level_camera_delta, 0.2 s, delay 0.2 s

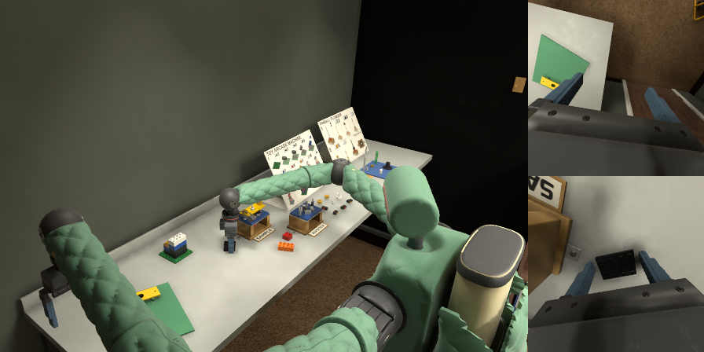R -115 996 1458, 1 100 0, 4 0 -100, 78. L -410 692 754, 0 100 0, -64 0 -77, 110. Base. Camera 1009, 1 43 90, 100 -2 0

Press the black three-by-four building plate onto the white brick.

R500495500500500500471 L500500500 B500500500
